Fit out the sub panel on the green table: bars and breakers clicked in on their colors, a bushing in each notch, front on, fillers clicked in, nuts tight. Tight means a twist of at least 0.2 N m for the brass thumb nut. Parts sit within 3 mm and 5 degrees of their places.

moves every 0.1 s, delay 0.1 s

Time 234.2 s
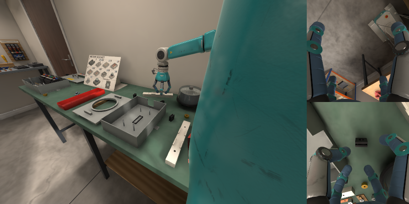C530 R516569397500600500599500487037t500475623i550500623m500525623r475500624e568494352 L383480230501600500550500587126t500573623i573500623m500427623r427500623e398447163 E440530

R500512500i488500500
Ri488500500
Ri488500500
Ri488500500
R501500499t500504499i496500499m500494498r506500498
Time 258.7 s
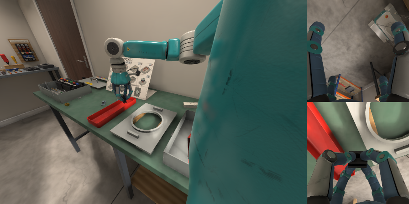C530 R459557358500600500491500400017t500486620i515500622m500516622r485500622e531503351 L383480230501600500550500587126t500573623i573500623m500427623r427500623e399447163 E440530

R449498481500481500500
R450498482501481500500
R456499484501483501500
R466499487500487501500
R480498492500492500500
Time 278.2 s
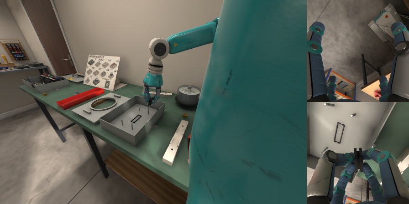C530 R492556352486599500567509427016t500488620i516500622m500517623r486500622e567489354 L383480230501600500550500587126t500573623i573500623m500427623r427500623e398447163 E440530

R447499487501467501500t500532471i455501444m500455443
R447499487501467501500
R446498487501467500500
R446498487500467500500
R447498487500467501500
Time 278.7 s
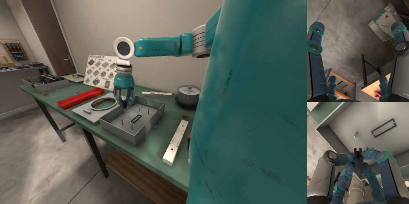C530 R463556345489599492597509479016t500488620i516500622m500517623r486500622e538499354 L383480230501600500550500587126t500573623i573500623m500427623r427500623e398447163 E440530

R450498487500468501500
R460498490501474501500t500531472i455501444r543501443
R472499493501482501500
R486499496501490500500
R496498498500497500500
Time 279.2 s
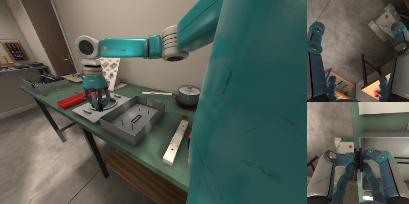C530 R441556340493599488596510525016t500488620i516500622m500517623r486500622e517500349 L383480230501600500550500587126t500573623i573500623m500427623r427500623e399447163 E440530

hold
Rt500531473i455501444m501455442r543501444
Ri455501444r543501444
Ri456501444r543501444 B504500500
Ri456501444r543501444 B511500500
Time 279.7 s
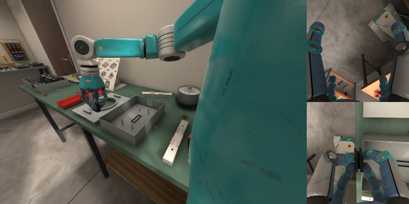C530 R441556340493599488596510526016t500488620i516500622m500517623r486500622e516500349 L383480230501600500550500587126t500573623i573500623m500427623r427500623e398447163 E440530

Rt500531474i456501444r543501444 B518500500
Ri456501444r543501444 B526500500
Ri456501444r543501444 B534500500
Ri456501443m501455441r543501443 B541500500
Ri456501443r543501443 B547500500
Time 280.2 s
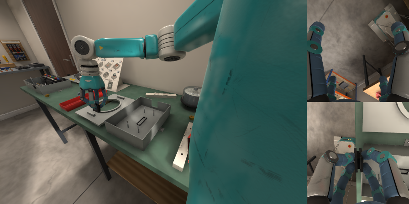C530 R441556340493599488596510526016t500488620i516500622m500517623r486500622e514500350 L383479230501600500550500587126t500573623i573500623m500427623r427500623e396447164 E440530

Ri456501443r543501443 B553500499
Ri456501443r543501443 B558500499
Rt500530475i456501444r543501444 B563500499
Ri456501443r543502444 B566500499
Ri456502443r543502443 B569500499
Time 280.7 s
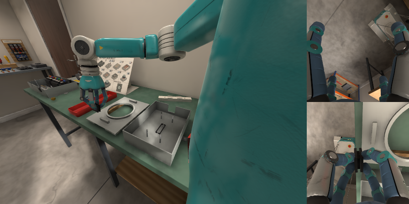C530 R441556340493599488596510526016t500488620i516500622m500517623r486500622e516500349 L383479230501600500550500587126t500573623i573500623m500427623r427500623e398447163 E440530

R501499500i456502443r543502443 B571500499
Ri456502443r543502443 B572500499
Rt500530476i456502443r543502444 B572500499
Ri456502443m501456440r543502444 B571499499
Ri456502443m501456440r543502444 B569499499
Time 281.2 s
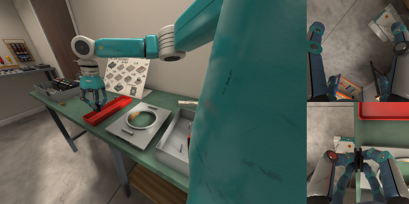C530 R441556340493599488596510526016t500488621i516500622m500517623r486500622e514500350 L383480230501600500550500587126t500573623i573500623m500427623r427500623e395447165 E440530

Ri456502443m501456440r543502444 B567499501
Ri456502443m501456440r543502444 B563500502
Ri456502443m501456440r543502444 B559500502
Rt501529477i456502443m501456440r543502444 B553500502
Ri456502443m501456440r543502444 B547500502
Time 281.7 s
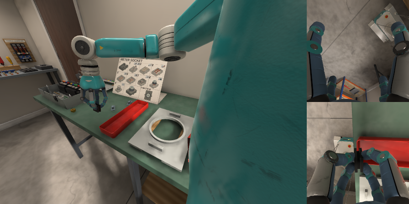C530 R441556340493599488596510526016t500488621i516500622m500517623r486500622e515500350 L383480230501600500550500587126t500573623i573500623m500427623r427500623e397447164 E440530

Ri456502443m501456440r543502444 B541500502
Ri456502442r543502443 B534500502
Ri456502442m501456439r543502443 B527500502
Ri456502442m501456439r543502443 B519500501
Ri456502443r543502444 B511500500
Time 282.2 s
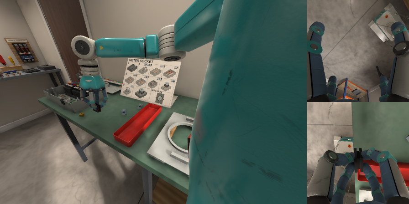C530 R441556340493599487596510526016t500487621i516500622m500517623r486500622e517500349 L383480230501600499550500587126t500573623i573500623m500427623r427500623e399447163 E440530

Rt501529478i456502442m501456439r543502444 B505500500
Ri456502442m501456439r543502444 B506500499
Ri456502442m501456439r543502444 B513500499
Ri456502441m501456439r543502444 B521500500
Ri456502441m501456439r543502444 B529500500
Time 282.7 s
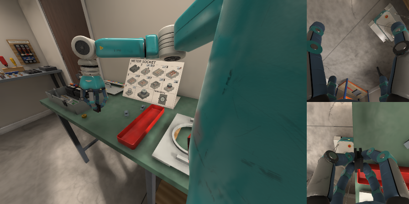C530 R441556340493599488596510526016t500487621i516500622m500517623r486500623e515500350 L383479230500600500550500587126t500573623i573500623m500427623r427500623e397447164 E440530

Ri456502441m501456439r543502444 B536500500
Ri456502441m501456439r543502444 B543500501
Ri456502441m501456439r543502444 B549500501
Rt501528479i456502441r543502444 B555500502
Rt501528479i456502440m501456438r543502444 B561500502
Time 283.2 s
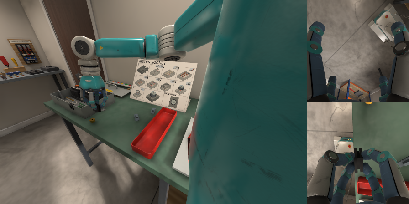C530 R441556340493599488596510526016t500487621i516500622m500517623r486500623e514500351 L383479230501600500550500587126t500573623i573500623m500427623r427500623e395447165 E440530

Rt501528479i456502440m501456438r543502444 B565500503
Rt501528479i456502440m501456438r543502444 B568501503
Rt501528479i456502440m501456438r543502444 B570501502
Rt501528479i456502440m501456438r543502444 B571501500
Rt501528479i456502442m501456438r543502444 B572501499
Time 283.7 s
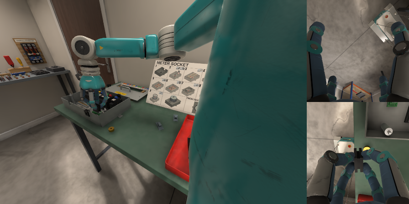C530 R441556340493599488596510526016t500487621i516500622m500517623r486500623e513500351 L383480230501600500550500587126t500573623i573500623m500427623r427500623e395447165 E440530

Rt501528479i456502442m501456438r543502444 B571501500
Ri456502443m501456438r543502444 B571501499
Ri456502442r543502444 B568501499
Rt501528480i456502442m501456438r543502444 B564500499
Rt501528480i456502442m501456437r543502444 B560500498
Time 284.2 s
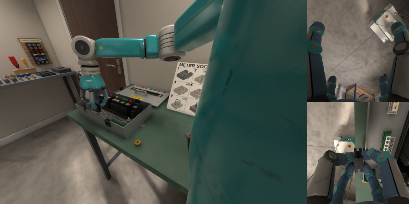C530 R441556340493599488596510526016t500487621i516500622m500517623r486500623e514500350 L383480230501600500550500587126t500573623i573500623m500427623r427500623e396447164 E440530

Rt501528480i456502442m501456437r543502444 B555500499
Ri456502441m501456437r543502444 B549500499
Rt501528479i456502440m501456437r543502444 B542500499
Rt501528479i456502441m501456437r543502444 B535500499
Rt501528479i456502441m501456437r543502444 B528500500
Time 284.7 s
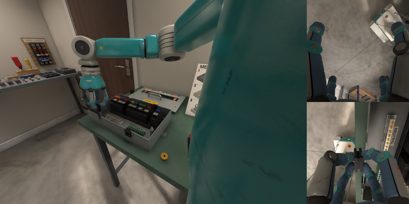C530 R441556340493599487596510526016t500487621i516500622m500517623r486500623e516500349 L383480230501600500550500587126t500573623i573500623m500427623r427500623e398447163 E440530

Ri456502441m501456437r543502444 B521500500
Ri456502441m501457437r543503444 B512500500
Ri456502441m501457437r543503444
Rt501528480i456502441m501457437r543503444
Ri456502441m501457437r543503444
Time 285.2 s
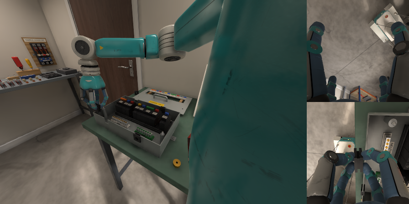C530 R441556340493599487596510526016t500487621i516500622m500517623r486500623e517500349 L383480230501600499550500587126t500573623i573500623m500427623r427500623e399447163 E440530

Ri456502441m501457437r543503444
Ri456502441m501457437r543503444
Ri456502441m501457437r543503444
Ri456502441m501457437r543503445
Ri456502441m501457437r543503445
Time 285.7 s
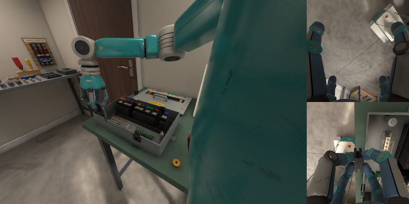C530 R441556340493599488596510526016t500487621i516500622m500517623r486500623e517500349 L383480230501600500550500587126t500573623i573500623m500427623r427500623e399447163 E440530

Ri456502441m501457437r543503445
Rt501528480i456502441m501457437r543503445
R503499499502500499500t501528480i456502441m501457437r543503445 B500500500
R509500498506501496500t501528480i456502441m501457437r543503445
R513501497510502493500i456502441m501457437r543503445
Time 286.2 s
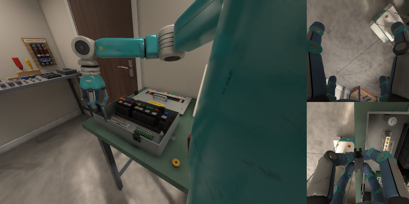C530 R442556340495599490596508526016t500487621i516500622m500517623r486500623e517499349 L383480230501600500550500587126t500573623i573500623m500427623r427500623e399447163 E440530

R513502497510502492500i456502441m501457437r543503445
R510502498508502493500i456502441m501457437r543503445
Ri456502441m501457437r543503445
R502499499i456502441m501457437r543503445
Ri456502441m501457437r543503445
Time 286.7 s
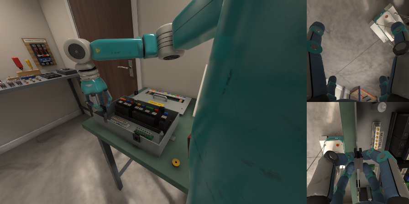C530 R447558339505600503597494523016t500487621i516500622m500517623r486500623e515499349 L383480230501600500550500587126t500573623i573500623m500427623r427500623e399447163 E440530

Rt501527480i456502441m501457437r543503445
R501501499t501527480i456502441m501457437r543503445
R501509499t501527480i456502441r543503445
R501516499t501527480i456502440m501457436r543503445
R501517499t501527480i456502440m501457436r543503445
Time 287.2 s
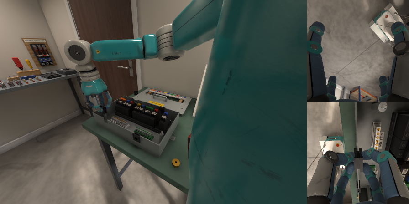C530 R447559339505600503597495523016t500487621i516500622m500517623r486500623e515499348 L383480230501600500550500587126t500573623i573500623m500427623r427500623e399447163 E440530

R501514499t501527480i456502440m501457436r543503445
Rt501527480i456502440m501457436r543503445
R501500500t501527480i456502440m501457436r543503445
Rt501527480i456502440m501457436r543503445
Rt501527480i456502440m501457436r543503445
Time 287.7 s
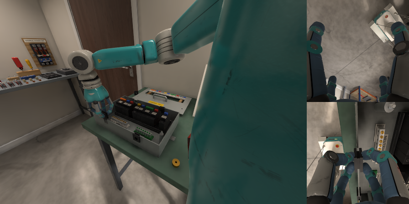C530 R447566339505600503597495523016t500487621i516500622m500517622r486500623e515502347 L383480230501600500550500587126t500573623i573500623m500427623r427500623e398447163 E440530

R501499500t501527480i456502440m501457436r543503445
R501501500499500500500t501527480i456503440m501457436r543503445
R501503500t501527480i456503440m501457436r543503445
R501502499t501527480i456503440m501457436r543503445
R500501499i456503440m501457436r543503445
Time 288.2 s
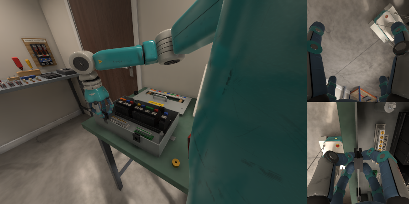C530 R447567339505600502597495523016t500487621i516500622m500517622r486500623e515503347 L383480230501600500550500587126t500573623i573500623m500427623r427500623e398447163 E440530

R500501498i456503440m501457436r543503445
R500501498i456503440m501457436r543503445
R501501499i456503440m501457436r543503445
R501502500i456503441r543503445
Ri456503441m501457436r543503446
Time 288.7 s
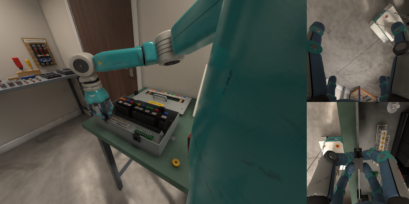C530 R446568339505600502597495523016t500487621i516500622m500517622r486500623e515503346 L383480230501600500550500587126t500573623i573500623m500427623r427500623e398447163 E440530

Ri456503440r543503445
Ri456503440r543503445
Ri456503440m501457435r543503445
R501500499i456503440m501457435r543503445
R501507500i456503440m501457435r543503445
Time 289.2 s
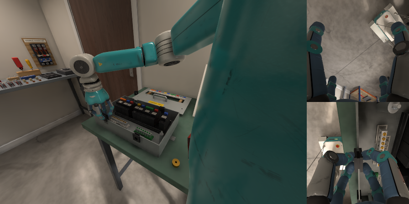C530 R447569339505600502597495523016t500487621i516500622m500517622r486500623e515503346 L383480230501600500550500587126t500573623i573500623m500427623r427500623e398447163 E440530

R501513500i456503441m501457436r543503446
R501515499i456503441m501457436r543504446
R501512499t501527481i456503441m501457436r543504446
R501506499i456503441m501457436r543504446
Ri456503443m501457436r543504446
